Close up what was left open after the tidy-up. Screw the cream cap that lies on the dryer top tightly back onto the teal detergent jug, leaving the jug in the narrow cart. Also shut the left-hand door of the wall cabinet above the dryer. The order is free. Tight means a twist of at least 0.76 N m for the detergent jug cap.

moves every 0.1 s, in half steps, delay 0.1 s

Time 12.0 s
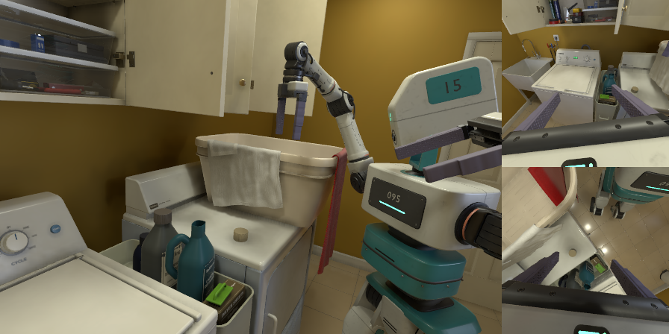C513 R533524487500600500529500404128e586492526 L572519371412544518517492598128e650551321

hold
R500494500 L500494500
R500480500e499482498 L500480500e498480501
R500466500e500464500 L500466500e500464500
R500458500e501458502 L500458500e502458499
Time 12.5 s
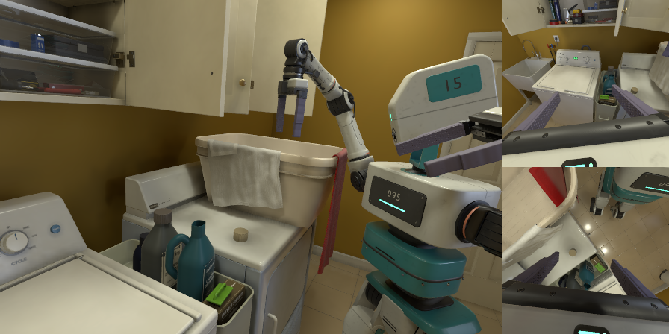C513 R533520487500600500529500404128e586491526 L572515371412544518517492598128e649549321

R500462500e501460504 L500464500e504462499
R500476500e501470504 L500476500e506474498
R500492500
hold
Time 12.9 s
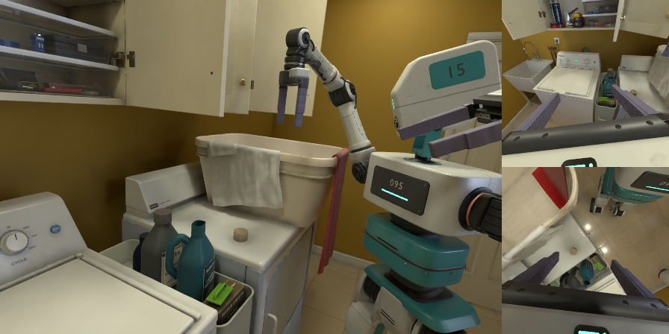C513 R533514487500600500529500404128e586482527 L572509371412544518517492598128e650541321

hold
hold
R482500496503502505460
R459500492506504513460e480506487
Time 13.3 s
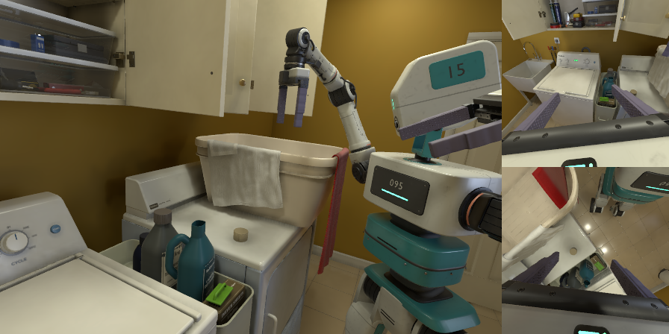C513 R532514487499600500529500404128e586482527 L572509371412544518516492598128e650541321

R436500486508508521460e470512479
R419498484512510528460e465514470
R410498482512512530460e462518465
R409496483513512532460e461520463
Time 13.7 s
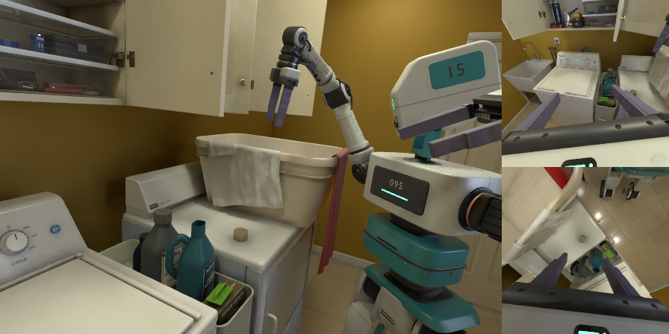C513 R517513484483598508522512403088e580484521 L572509371412544518516492598128e650541321

R409492491513512532460e469518463
R411486501513512532460
R416478510513510532460
R417468522513510532478
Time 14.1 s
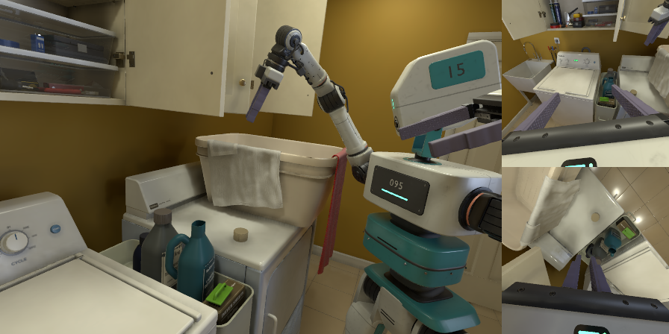C513 R497511483462590520508525404011e573488512 L572509371412544518516492598128e650541321

R418460534513512532500e483514476
R420458542513512532500e481518482
R422454548513510532500e481518484
R427452551513510532500e482518486
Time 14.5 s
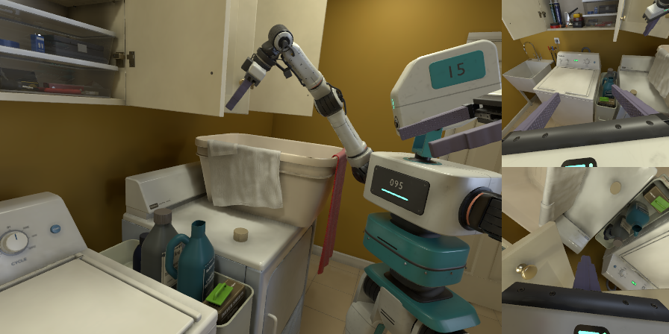C513 R480503491445577532493534406000e569492506 L572509371412544518516492598128e650541321

R440456562512510530500e490508515
R456460576509508527500e498496548
R472460588504506524500e504492576
R484462589502506522500e510490584
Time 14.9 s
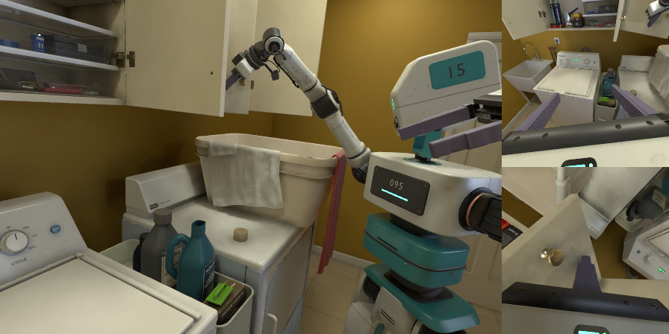C513 R468494505433562541480538410000e566494508 L572509371412544518517492598128e650541321

R486454595500506525500
R485456585501504527500
R482454579501504527500e508508568
R476454579499504527500e503514557
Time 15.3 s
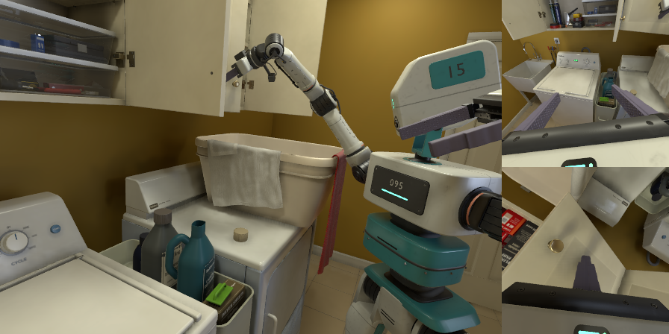C513 R464484525424547545469534411000e569492526 L572509371412544518517492598128e650541321

R468454583499504527500
R466452583499504527500
R462452576499502527500
R456456570499500527500
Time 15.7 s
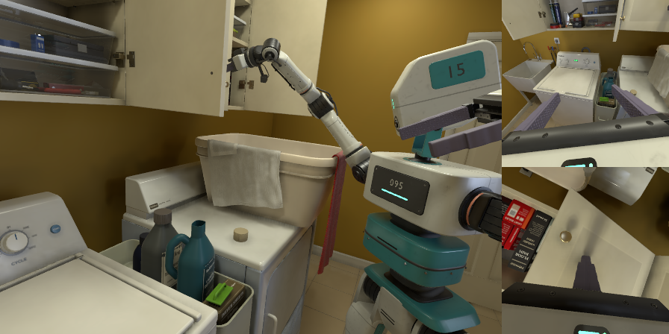C513 R457473543417532547460526412000e570495536 L572509371412544518517492598128e650541321

R458464561500500523500
R465470549499500519500
R470474535500500516500
R474476528500500515500
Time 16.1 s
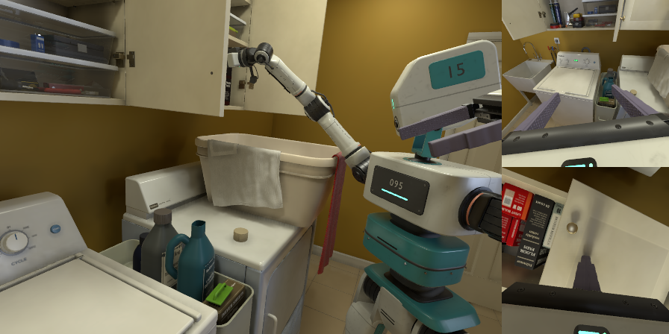C513 R449466556413518547456518412000e567498537 L572509371412544518517492598128e650541321

R476482525499500513500
R479486522500500508500
R489492513502500506500
hold
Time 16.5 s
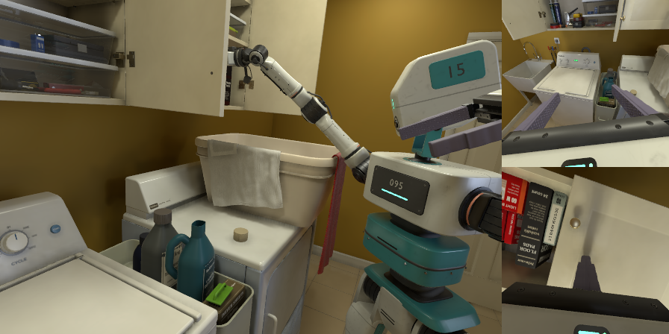C513 R444462561412512546455515412000e563500533 L572509371412544518517492598128e650541321

R501498502
hold
hold
hold
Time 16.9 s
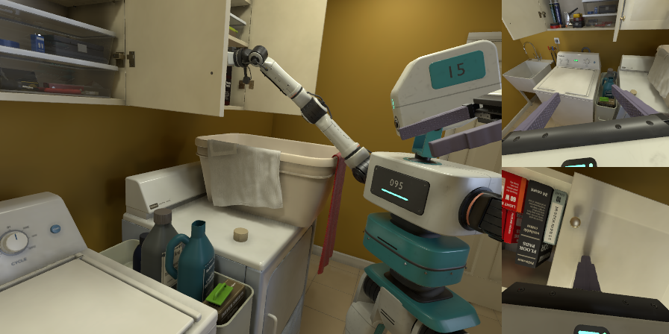C513 R444462561412511546455514412000e563500533 L572509371412544518517492598128e650541321

hold
R513510486495502497540 L489510505500502500500
R527524468492504492540 L475520509500504500500
R541538452489506489540 L464532514501506502500
R550550439486508485540 L455542518501508502500
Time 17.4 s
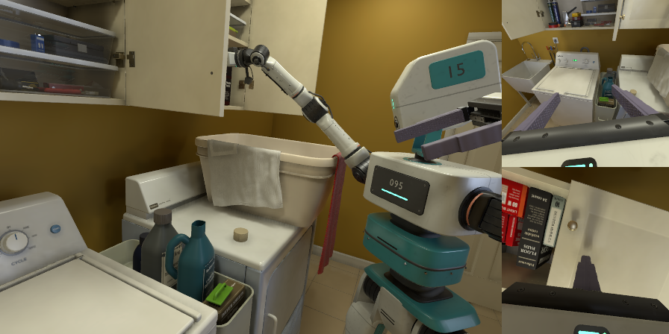C513 R447464558413514547454513412000e565499536 L569511372413544520518492598128e650542321

R557554433485510483540e513492511 L447550520499510502500
R558556431483510484540e509494502 L444552521499510502500
R558558431483510484540 L442552524501510502500
R560556428483510482521 L442552524501512502500
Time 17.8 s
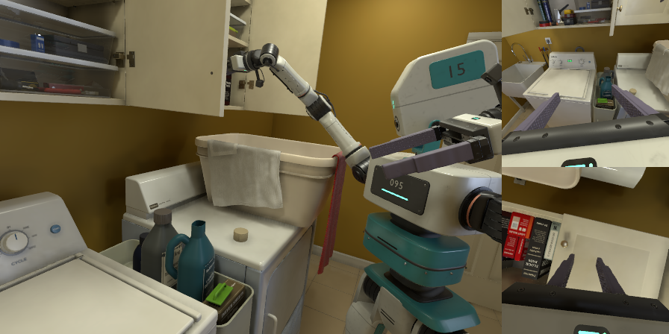C513 R459476543419529551449508414064e569497540 L558521377413543525525493597128e650547321

R561556426483510482500 L444552521499512502500
R561558426483508482500 L444554521499510502500
R559558426483508482500 L442554524501510502500
R560558428483510482500e502486470 L442552524501510502500
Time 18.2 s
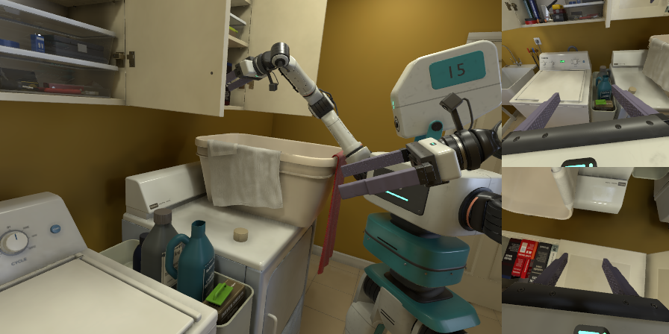C513 R472488527427544552444504417085e570495537 L545533382415542533533494594128e645553321

R559560426483510482500e502486468 L442552522499510502500
R558560429485512483500 L444552521499510502500
R555566434486514485500 L444552523501510502500
R549574437488514487500e493500473 L442552522501510502500
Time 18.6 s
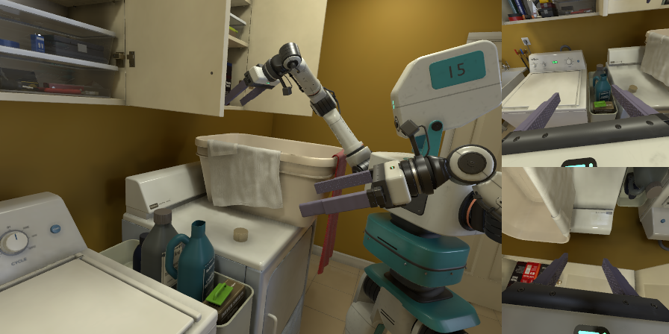C513 R485501512437559551438502422085e571492531 L532545387418541539541495591128e637559322

R543580443491516488500e498494469 L442554522499510502500
R540582450492520492500e497494466 L444554521499510502500
R534588456494522493500e487504466 L444552521501510502500
R528594464497522495500e477516467 L444552523501510502500
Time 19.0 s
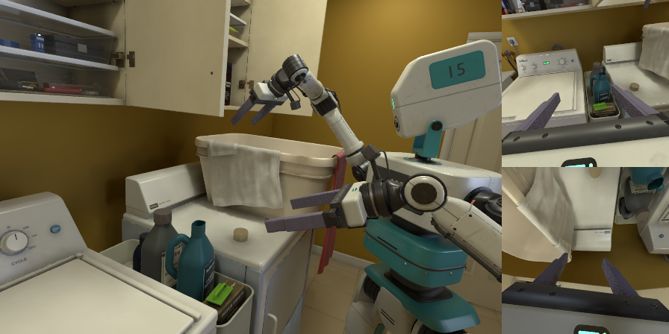C513 R496518499449567554428501430085e569492524 L519557392421540546549496587128e629566326

R519598470499524498500e479514460 L442552524499510502500
R515598477504524499500e483514453 L442554522499510502500
R510598485506526500500e474524451 L444552521499510502500
R503600489507526502500e464536452 L444554521501510502500
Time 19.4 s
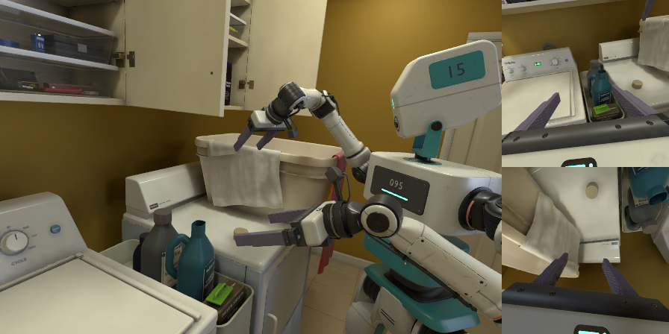C513 R501540492460567563417503444085e565495515 L506569397424539552556497583128e619572331

R498600494507526504500e462544450 L444552521501508502500
R499600496509528504500 L444552523499508502500
R501600496510528506500 L444552523499510502500
R499600496510526506500 L444554521499510502500
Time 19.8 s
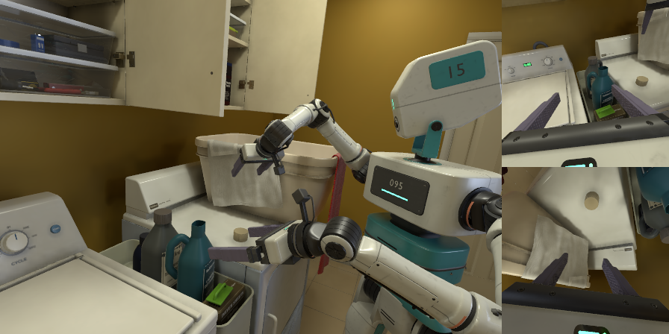C513 R501562491473561574407504464085e557505503 L494581402428538558562498578128e610578339

R499600496509526504500 L443554519499510502500
R498598494509526504500 L444550521501510502500
R498594494510524506500 L449546520501508502500
R499588496510522506500 L457540516499506502500
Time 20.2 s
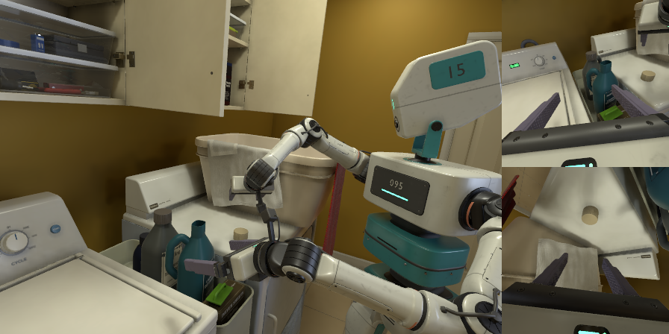C513 R501584489488554583401502484085e550522491 L481592407433537564569499572128e599582351

R501566496507516504500 L467528509498504501500
R501544496504510501500 L479520506498502501500
R500520500 L491510505
R499506502500502500500
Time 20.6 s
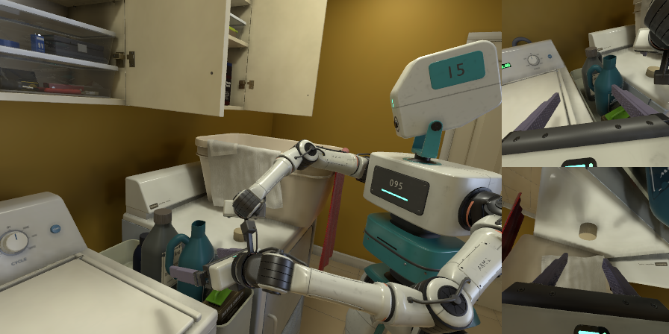C513 R501599489498549587400500498085e548539483 L474599410436537567572500569128e592581361

R499500502
L499500498500500500500
hold
hold
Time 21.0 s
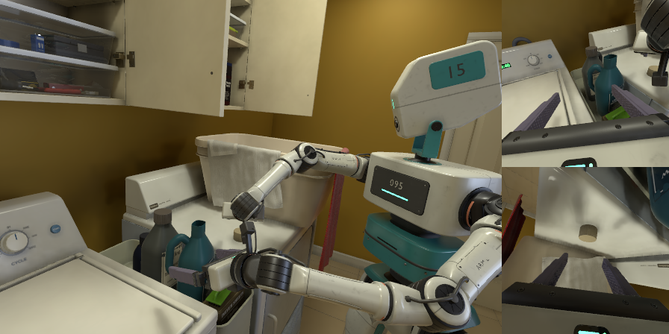C513 R501600489499549587400500499085e547540483 L473600410435537567572500570128e592581361

R501518510500502500500
R500540523500506500500
R501558533500510500500
R500568539501514502500
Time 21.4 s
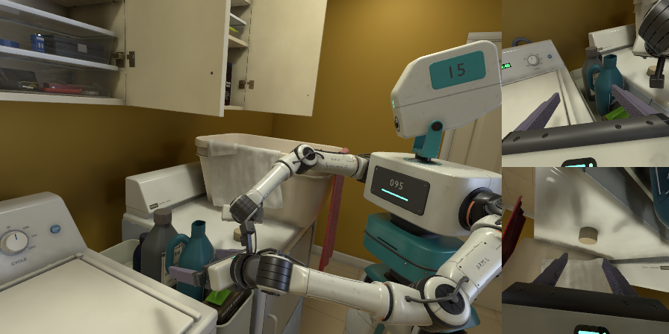C513 R501604491501549587400500501085e547542484 L473600410435537567572500570128e592581361

R502566537501514502500e490556515
R502556531500512500500e495554512
R501544520500510500500e501546504
R501532512500506500460e501540502
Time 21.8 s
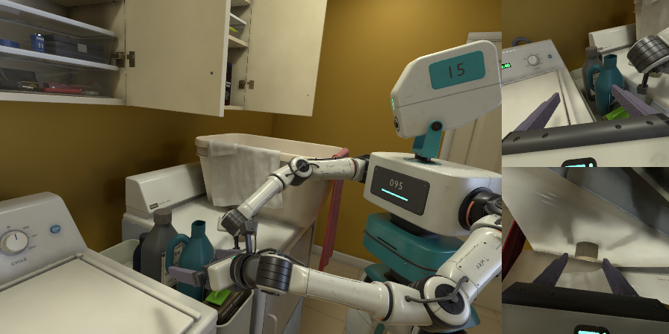C513 R501618499510549587401500511085e545554486 L473600410435537567572500570128e592581361

R501518504500504500460e504522499
R499506502500502500460e504508499
R500502500500500500460
R500500500500500500460
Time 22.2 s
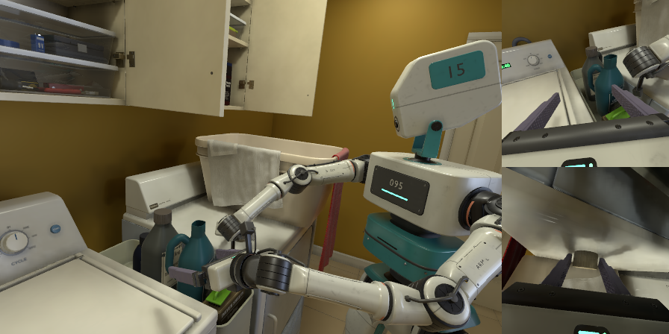C513 R501623501513548586401500515055e546560486 L473600410435537567572500570128e592581361

R500500500500498500490
R500500500500498500490
R500500500500500500490
hold
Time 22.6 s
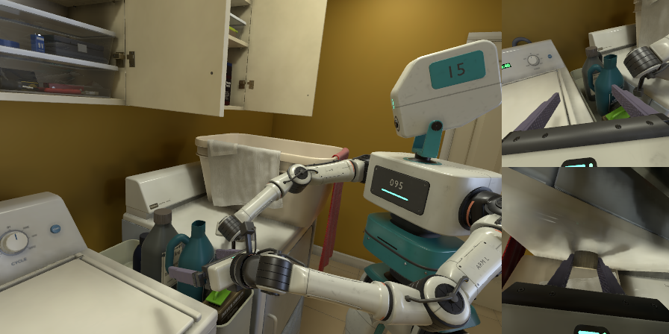C513 R501623501513548587401500515054e545559487 L473600410435537567572500570128e592581361

hold
hold
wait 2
R498482486498494499500
R499462471498486499500
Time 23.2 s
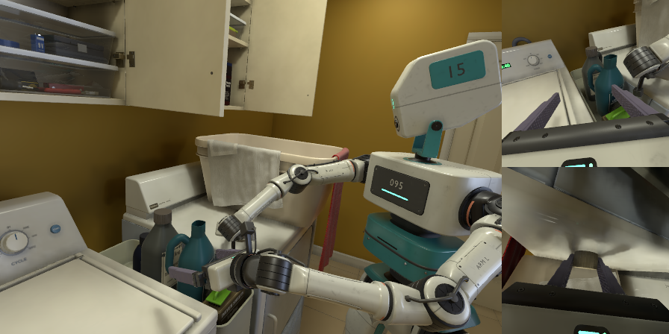C513 R501623500512549587401500514054e545560486 L473600410435537567572500570128e592581361

R498438455495480497500
R495424443495476495500
R493418436495474495500
R491416436495470495500
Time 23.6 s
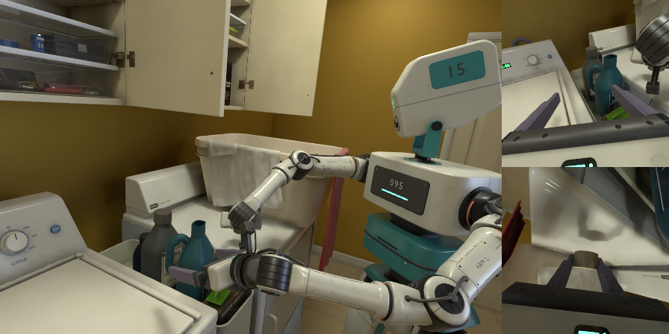C513 R500608490499552586400503497054e545547486 L473600410435537567572500570128e592581361

R484420438493468496500
R473430439493466496500
R462446444495464495500
R454458450495464495500
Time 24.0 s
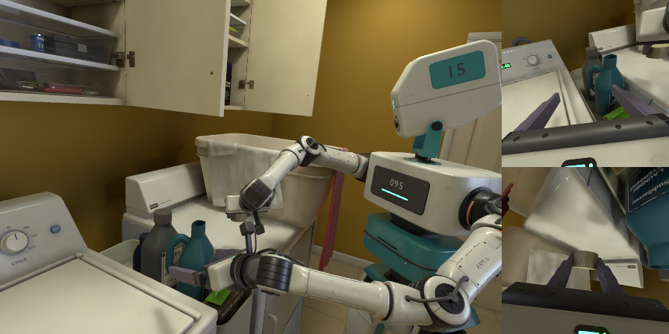C513 R496592476480557580404505472054e548534483 L473600410435537567572500570128e592581361

R446470459493464496500
R439478465491464496500
R437486465492464494500
R435488466493464496500
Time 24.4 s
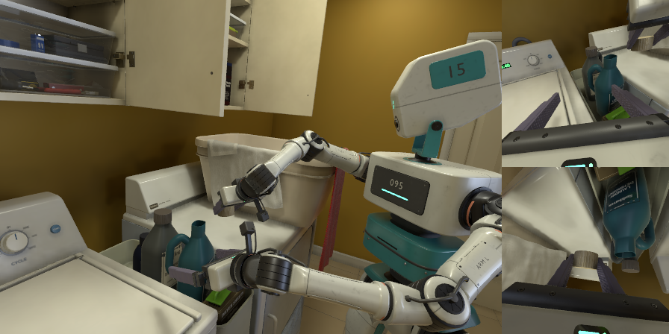C513 R483585467461562568416507447054e550529482 L473600410435537567572500570128e592581361

R435488466493464496500
R435488468493464496500
R440490468493466496500
R447494471493468498500
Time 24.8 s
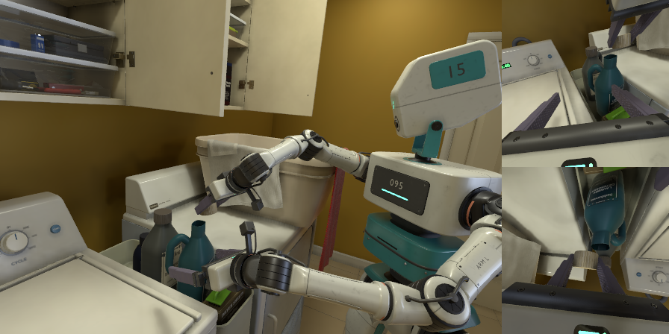C513 R469583459448567553433506426054e550529483 L473600410435537567572500570128e592581361

R465506478496478499500
R483518490498490499500
R493516498
R498508501
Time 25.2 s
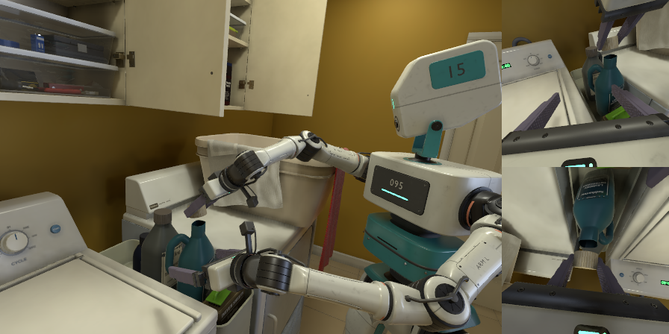C513 R463585455442569543444505417054e549530484 L473600410435537567572500570128e592581361

hold
hold
hold
R502504499499500502500
R504508499
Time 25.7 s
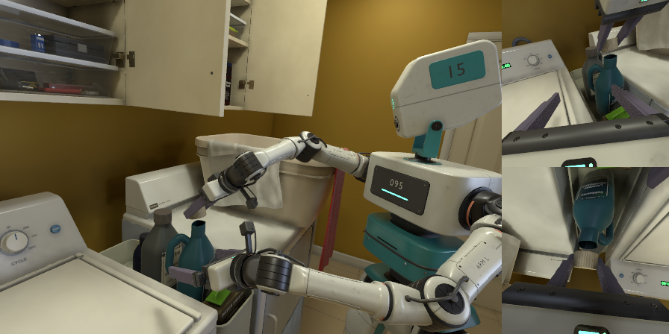C513 R463585455442569543444505417054e549530484 L473600410435537567572500570128e592581361

R502510499
R499512498
R499514498
R502512499
